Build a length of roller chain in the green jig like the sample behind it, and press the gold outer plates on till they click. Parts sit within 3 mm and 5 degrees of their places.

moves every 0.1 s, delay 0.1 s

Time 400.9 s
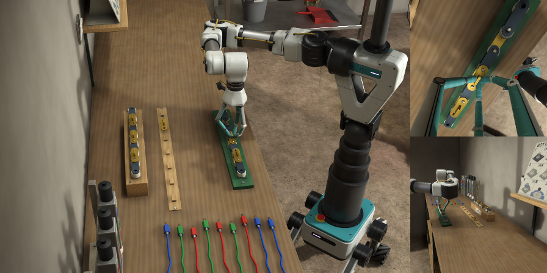C538 R525780616499600499599501516001t500489698i504503698m496503698e513722702

R502495500t500499500i501500500m499500500
R501494500t500499500i501501500m499501500
R501491500t500498499i502501499m499501499
R501488500t500498499i502501499m498501499
R498482502t500493500i509504500m490505500
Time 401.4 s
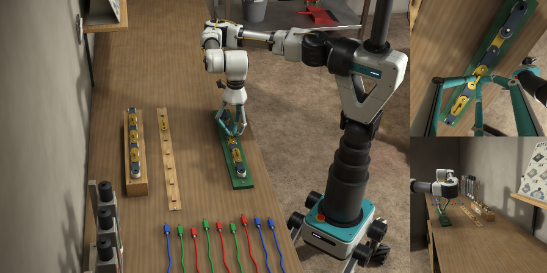C538 R525778616499600499599501516007t500486698i506505698m494505699e513722702

R491474505t500494501i509504501
R476474512t500497502i508503502
R457483522t500500501m497501501
R443495529i502501501
R435504534
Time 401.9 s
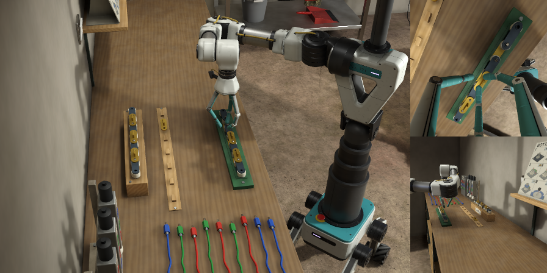C538 R516770620500600499599500516025t500481699i516509699m484510699e514720705

R433508534501501500500
R433511534
R433512534
R433513534
R435513534
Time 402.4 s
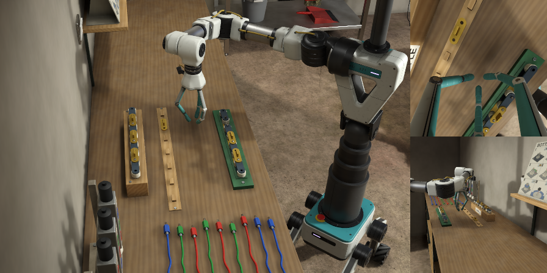C538 R490773632501600500599499515025t500481699i517510699m483510700e519718715

R437514532
R445514528
R457514522
R472511515
hold
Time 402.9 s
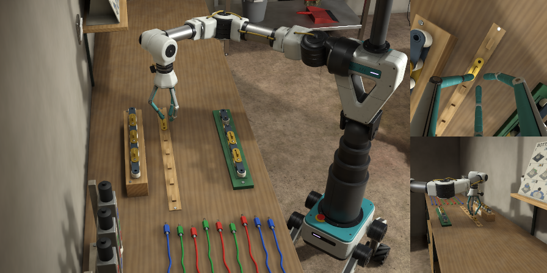C538 R463780646501600500599499515025t500481699i517510699m483510700e519719715

R496501503500501501500
hold
hold
hold
R502505500i498499500m502499500
R502510500t500505499i493496498m508496498
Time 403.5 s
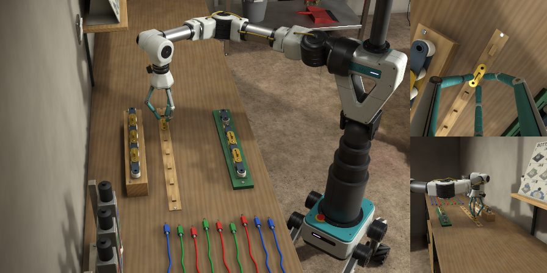C538 R461782647500600500599500514025t500481699i517510699m483510700e519719714

R502515500t500501500i498499500m502499500
R502514500t500503499i496497498m505497498
Rt500499501i502501501m498501501
R502504500t500500501m498501501
hold
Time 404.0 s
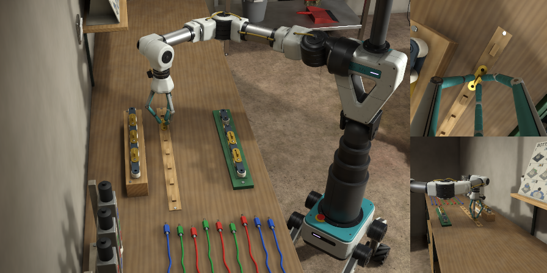C538 R461787647500600500599500514016t500484699i512507698m489507698e519720715

hold
hold
Rt500503500i498499500m503498500
Rt500506500i496498500m505497500
hold
Rt500506500i496498500m505497500
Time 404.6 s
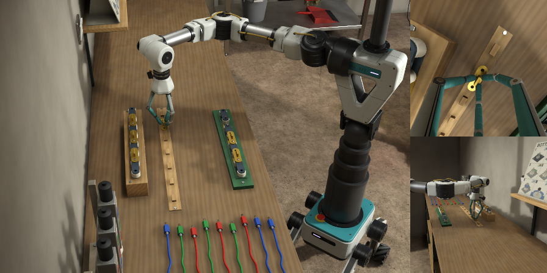C538 R461787647500600500599500514012t500488700i511507699m489506700e519720715

Rt500501500i496498500m505497500
Ri496497500m501499499
Ri496497500
Rt500507498i497498499m506496498
Rt500513495i490494495m513491495
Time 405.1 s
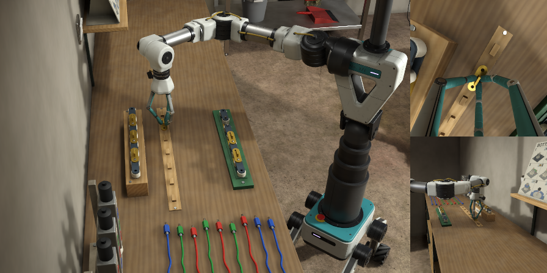C538 R461787647500600500599500514007t500488700i507505700m492505699e519720715

Rt500519493i483489491m520487491
Rt500519493i483487491m518487491
R502494500t500518493m517486491
R504491500
R513486498i485487492
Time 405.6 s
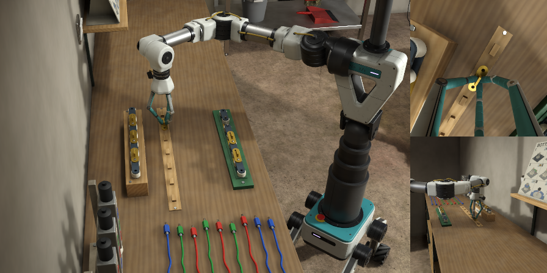C538 R461787647500600500599500514002t500491699i505505698m496505699e519720715

R527484497
R546482495
R562482495500501500500m515485492
R572483493
R576484493
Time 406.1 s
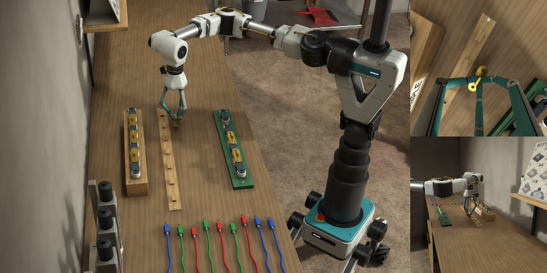C538 R476781645499600500599501514002t500491699i505504698m496504699e523717720

R577486492500501499500i486486492
R577488492500501499500
R576490492
R572492493500501499500e508497509
R559497495i486486492m514484492e506500508
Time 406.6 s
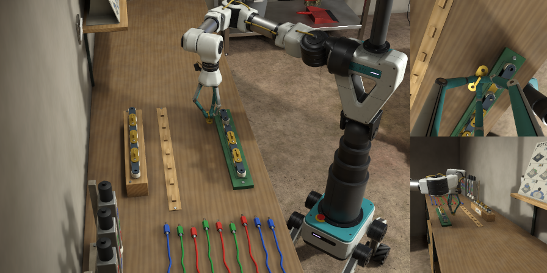C538 R507776642499600500599501513001t500491699i505504698m496504699e529713728

R544501496
R526502497
Ri483489491m519488490
hold
R502499500
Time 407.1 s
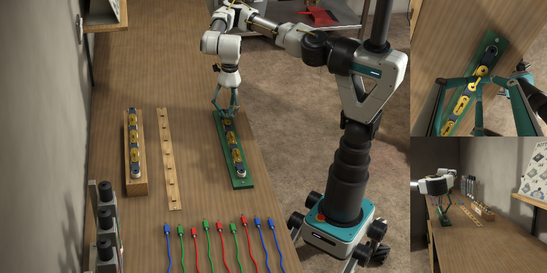C538 R521777641500600500599500512001t500491699i505504698m496504699e529713729

hold
hold
R501499500500501500500
R500500499
R500502499
R501504499
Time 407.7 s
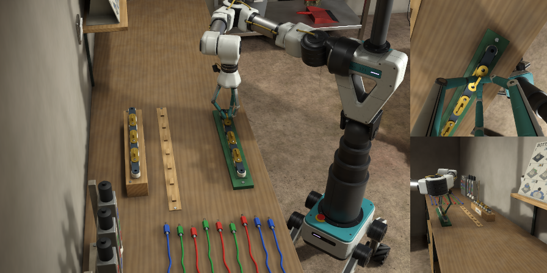C538 R521777641500600500599500511001t500491699i505505698m496505699e529713729

R501505500t500517494m518486491
R502505500
R501504500
hold
hold
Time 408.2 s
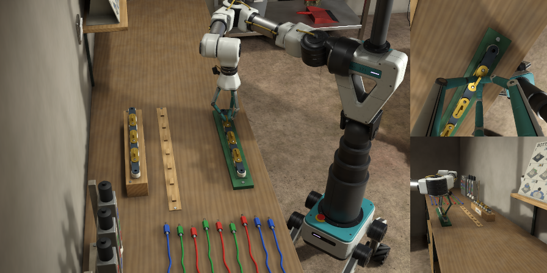C538 R521779641500600500599500511001t500491699i504505698m496504699e529713729

R501499500
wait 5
R502503500
R502508500
R502513500
R502517500
R502517500
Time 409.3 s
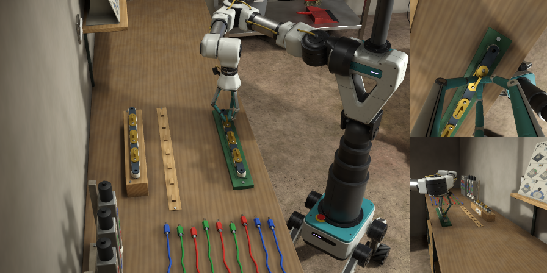C538 R521780641499600500599501511001t500492699i505505698m496505698e530713729

R501515500
R501510500501500499500
R501504500
R501500500
R502496500
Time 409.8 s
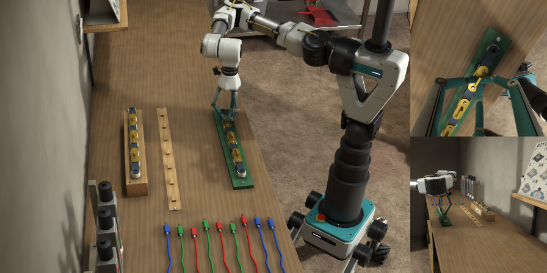C538 R521780641499600500599501511001t500492698i505505698m496505698e530712729

R502496500
hold
hold
R502497500t500517493i484488492m518487491
hold
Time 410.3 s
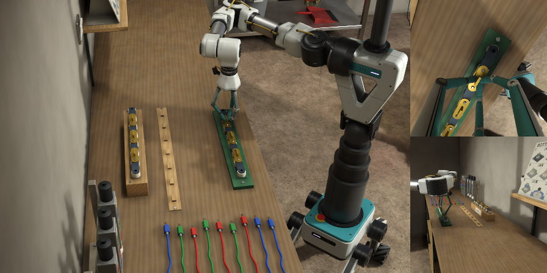C538 R521780641500600500599500511002t500491699i504505698m496505699e529713729

hold
R502496500t500509497i492494496m509493496
Rt500500501i499500500m500499500
R502494500t500499500i501500500m499500500
R502492500t500499500i501501500m499501500
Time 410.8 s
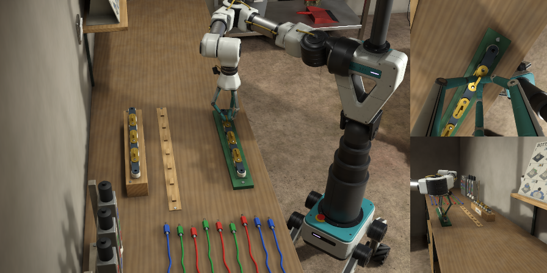C538 R521779641500600500599500511004t500490700i505506699m495505699e529713729

R501489499t500499499i502501499m499501499
R502484500t500498499i502501499m498501499
R504469501t500491499i509504500m490504500
R507454502t500486500i514506501m485506501
R508448502t500483501i517508502m482508501
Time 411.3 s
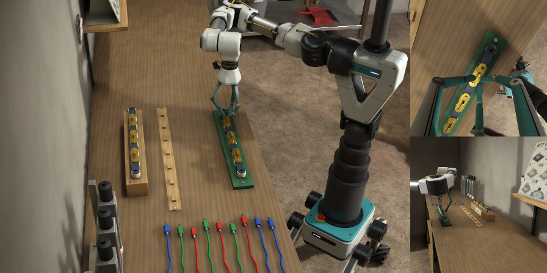C538 R521772641500600500599500511017t500483699i511509698m489508699e529713728

R508453502t500483500i517508501m483508500
R506469502t500489500
R504484501
hold
hold
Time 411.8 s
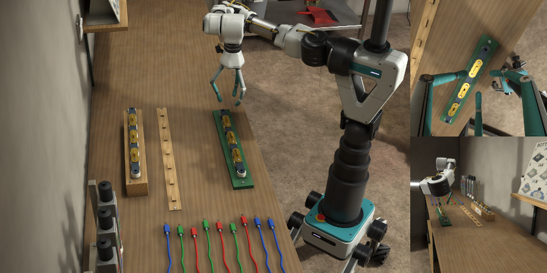C538 R523758642500600500599500511059t500464699i531518699m469518699e527713725

hold
hold
hold
hold
hold
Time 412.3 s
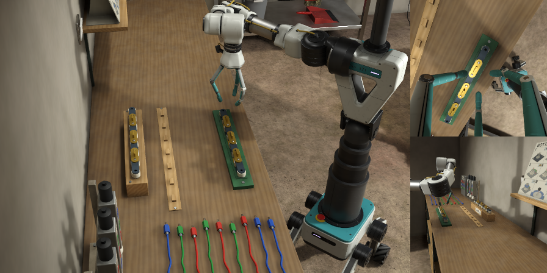C538 R523758642500600500599500511059t500464699i531518699m469518699e527713725

hold
hold
hold
hold
hold
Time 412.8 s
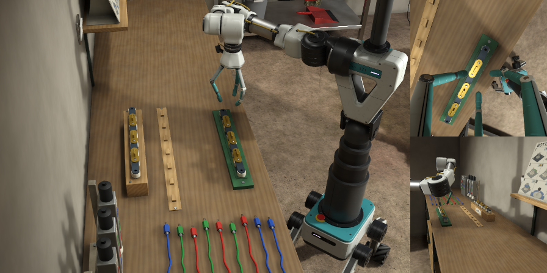C538 R523758642500600500599500511059t500464699i531518699m469518699e527713725

done
